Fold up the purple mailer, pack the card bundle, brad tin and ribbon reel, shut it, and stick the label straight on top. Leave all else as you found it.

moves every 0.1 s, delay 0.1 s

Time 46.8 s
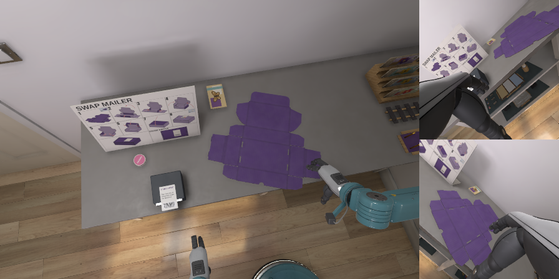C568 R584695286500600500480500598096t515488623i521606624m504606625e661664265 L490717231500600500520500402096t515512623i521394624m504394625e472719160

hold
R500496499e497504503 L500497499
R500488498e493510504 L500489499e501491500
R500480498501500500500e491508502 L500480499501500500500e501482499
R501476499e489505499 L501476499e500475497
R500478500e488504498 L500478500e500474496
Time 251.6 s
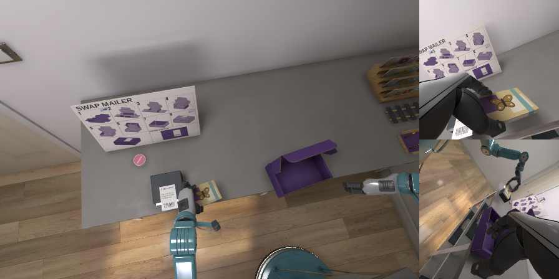C568 R631717287499597525400500495066t515506624i521587625m504587625e713710273 L486718279528595517539505408067t515490625i521411628m504404625e487718190

L561499495500508499500
L562500495500508499500
L562500496500508500500
L562500496500508500500
L562499497500508499500
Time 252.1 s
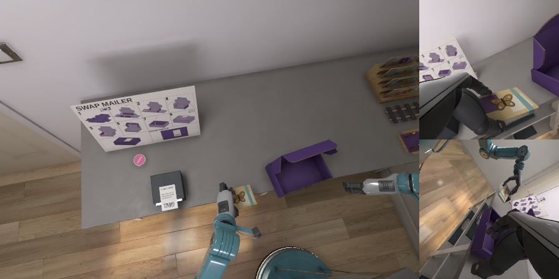C568 R631717287499597525400500495066t515506624i521587625m504587625e713710273 L518718276530595514526505404067t516490624i521411628m504404625e491723196

L561500501499505499500
L561500506e519500539
L561501512500499499500e521495542
L559501517500497499500e524489543
L556502522500496500500e528487544
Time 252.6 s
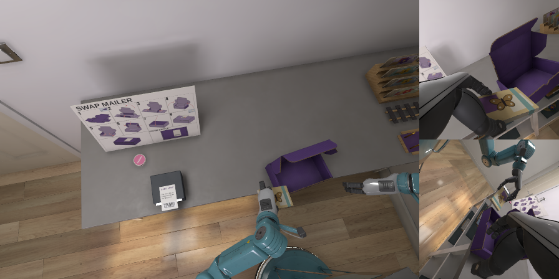C568 R631717287499597525400500495066t515506624i521587625m504587625e713710273 L554718277531595511519505402067t516490624i521411628m504404625e501723215

L552503526501495500500e535490541
L544505533501494499500e537494535
L534505536500494499500e533494528
L522504530500495500500e521490519
L512502522501497500500e508487511
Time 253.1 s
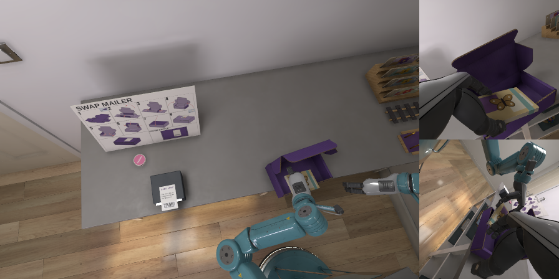C568 R631717287499597525400500495066t515506624i521587625m504587625e713710273 L580720292530595513528504404067t516490624i521410628m504404625e519718235

L504501512e501491504
hold
hold
hold
hold
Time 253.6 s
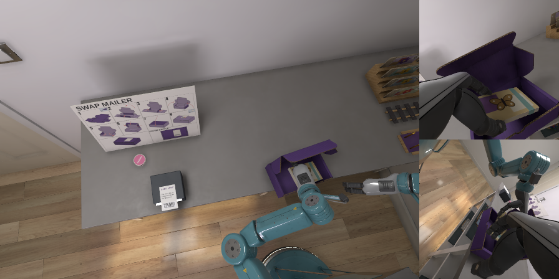C568 R631717287499597525400500495066t515506624i521587625m504587625e713710273 L583721298529595515531505405067t516490624i521410628m504404625e521714238

L498508506500499500500t499485499
L496519512
L494531514
L495536512
L497534508
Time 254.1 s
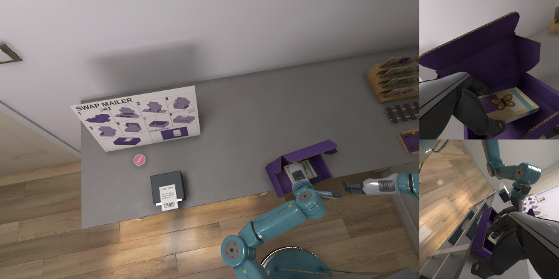C568 R631717287499597525400500495066t515506624i521587625m504587625e713710273 L582731303529595515532505405068t516490624i521410628m504404625e521718236

L498528504
L499521501
L500516500
L501514500e498504496
L501514500
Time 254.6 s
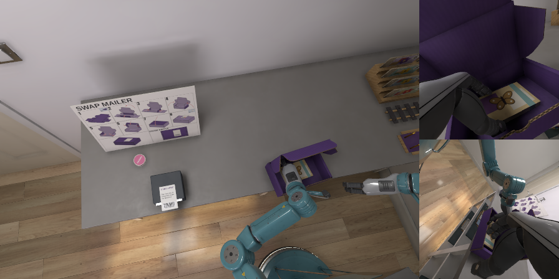C568 R631717287499597525400500495066t515506624i521587625m504587625e713710273 L581743305529594515532505405068t516490625i521409628m503404626e520725231

L500511500
L500510499t501484498i500503500m500510499
hold
hold
L499508500
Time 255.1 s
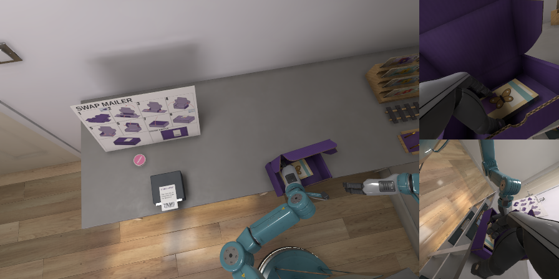C568 R631717287499597525400500495066t515506624i521587625m504587625e713710273 L581745304529594517532508405061t516487624i520415629m505406624e520726230

hold
L500501501500500500500
hold
Lt500485498i500496499m500514500
hold
hold
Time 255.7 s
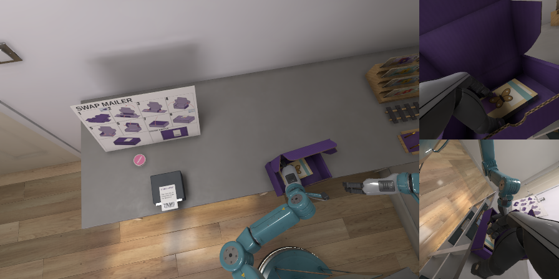C568 R631717287499597525400500495066t515506624i521587625m504587625e713710273 L581745305528594518531509406060t516485624i520416629m504405625e520726230

L500500500500500500500
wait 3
L500500500500500500500
hold
Lt499487498i500498499
hold
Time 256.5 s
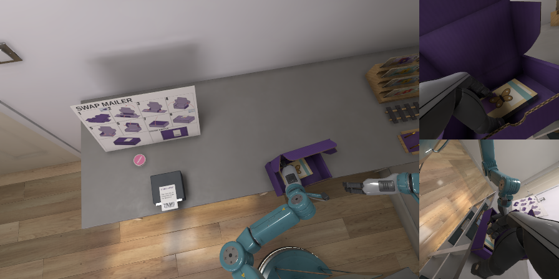C568 R631717287499597525400500495066t515506624i521587625m504587625e713710273 L581745305528594519531510406059t516485624i520417629m504405625e520726230

Lt499489498m501512499
Lt500495500i500498500m500505500
Lt501500500i500498500m500499500
Lt500501500i500497500
Lt500502500m500498500
Lt500503500m500497500
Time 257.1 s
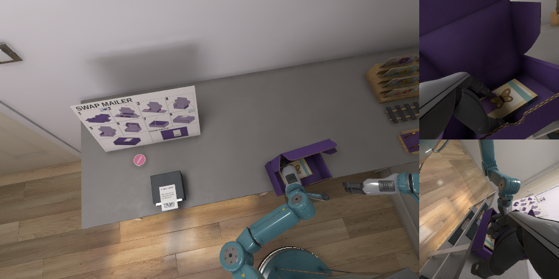C568 R631717287499597525400500495066t515506624i521587625m504587625e713710273 L581745305528594519531510406061t516486624i520415629m504404625e520726230

Lt500506500i500496499m500495500
Lt500511500i500488498m500495500
Lt499513500i501484497m500496500
Lt499512500i501484497m501500500
Lt499509500m500503500
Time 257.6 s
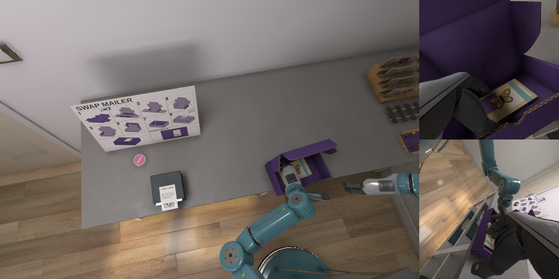C568 R631717287499597525400500495066t515506624i521587625m504587625e713710273 L581745305528594519531509406083t515498625i521403627m504398625e520726230

Lt500506499i500497499m500504500
Li500499500m500504500
Li500501500m500503500
Lt500501500i500502500
Lt500499501i500503500
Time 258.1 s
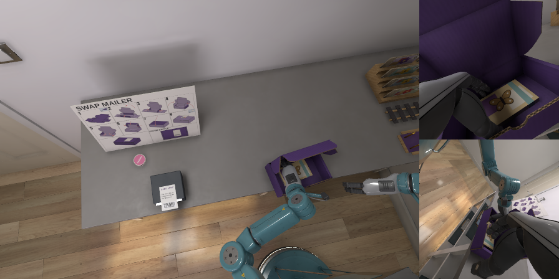C568 R631717287499597525400500495066t515506624i521587625m504587625e713710273 L581745305528594519531509406089t515506624i521400626m504404625e520726230

L499495501496500499500i500503500
L499487501495500498500t500497500i500502499
L500471497t500497500
L501456491500501500500
L500454479501502499500
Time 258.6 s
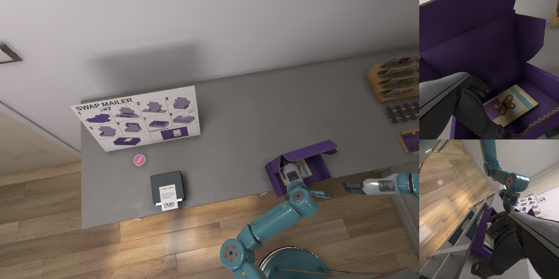C568 R631717287499597525400500495066t515506624i521587625m504587625e713710273 L581739304530594515532505405084t515503624i521404625m504404625e520723232

L496463466501504497500e484489496
L484479456502505495500
L472493453503507492500
L459504459503510489500
L449509468502513488500
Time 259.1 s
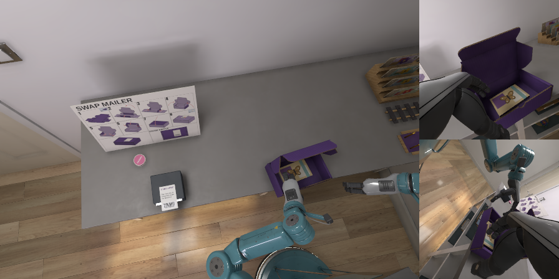C568 R631717287499597525400500495066t515506624i521587625m504587625e713710273 L573723284540590516523507403083t515502625i521404625m504404625e509721225

L448514485503511488500
L453518504503506489500
L462523524502499491500
L471526538502493492500
L485526538502492494500
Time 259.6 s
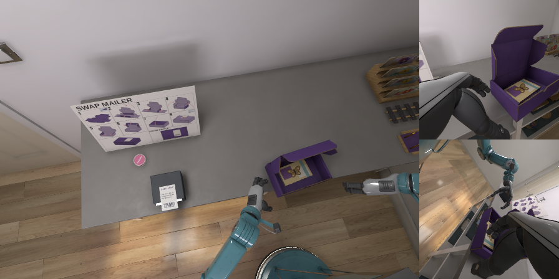C568 R631717287499597525400500495066t515506624i521587625m504587625e713710273 L550732285559580515514508401083t515502625i521404625m504404625e493725195

L497523531501493496500
L509518522
L517513514500498500500
L517509508
L512506505
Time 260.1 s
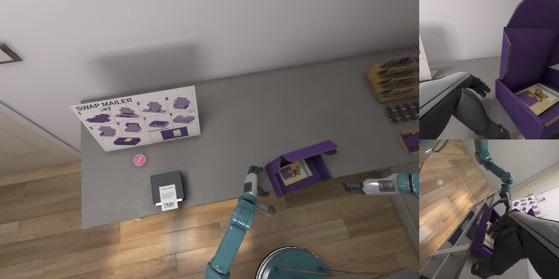C568 R631717287499597525400500495066t515506624i521587625m504587625e713710273 L552741298561576521522508403083t515502625i521404625m504404625e500732201

L506504502
hold
hold
R501500500 L503500501
R501499501 L506500502
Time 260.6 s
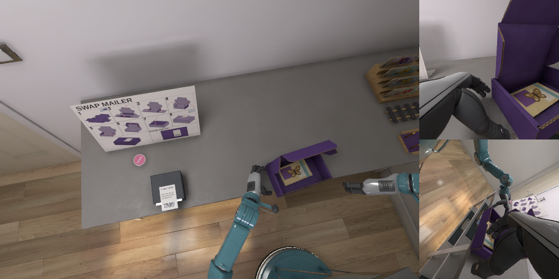C568 R631717287499597525400500495066t515506624i521587625m504587625e713710273 L554743299561576521523508403083t515502625i521404625m504404625e502734202

R502499501 L509500502
R503499501 L512500502
R504498502 L515500503
R505497502 L517500504
R506497503 L521500505i501501501
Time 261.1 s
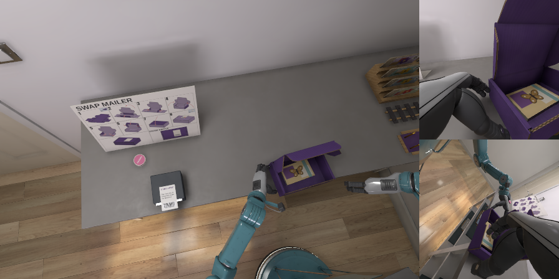C568 R632716288499597524400500495066t515506624i521587625m504587625e714710272 L560743300561576521523508403083t515502625i521404625m504404625e505735205

R507497503 L527500506
R508497503 L531500507
R508496503 L532500508e518504517
R509495504 L533500508i500501500e519503517
R509495504 L533500508e521504516
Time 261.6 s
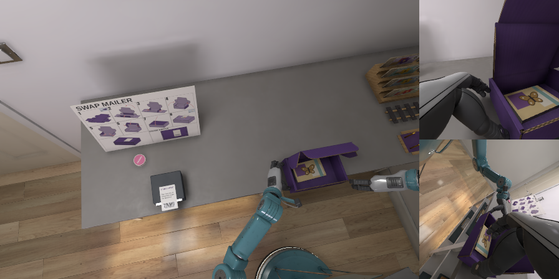C568 R636714289499597525400500495066t515506624i521587625m504587625e717708270 L574743303561576521523508403083t515502624i521404626m504404625e514738213

R509496504 L533500507e523504516
R509496504 L533500507e523503515
R508496504 L533500508i500499500e524502515
R507497503 L533500508e524501515
R506498503 L533500508e524500514
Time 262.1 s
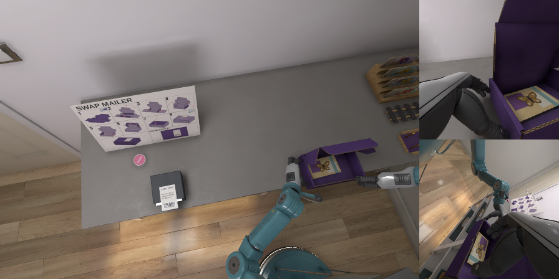C568 R641712291499597525400500495066t515506624i521587625m504587625e721706268 L592743307561576521523508403083t515502624i521405626m504404625e526740221

R505498502 L532500507
R504498502 L526500506
R504498502 L520500505
L513500504
R502499500 L507499501t501500500
